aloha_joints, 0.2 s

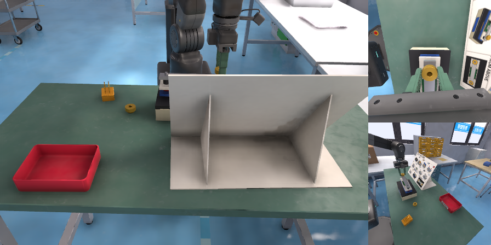R joints -17 17 91 0 72 108, 466 60 148, 0 0 -100, 100 -1 0, 32. Torso joints 328. Base. Camera 1195 -120 485, -81 8 -58, 9 100 1
[-0.304, 0.300, 1.593, 0.002, 1.249, 1.886, 0.29, 0.328, 0.000, 0.000, 0.000]

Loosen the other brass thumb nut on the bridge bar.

[-0.302, 0.301, 1.590, 0.001, 1.252, 1.367, 0.20, 0.328, 0.000, 0.000, 0.000]
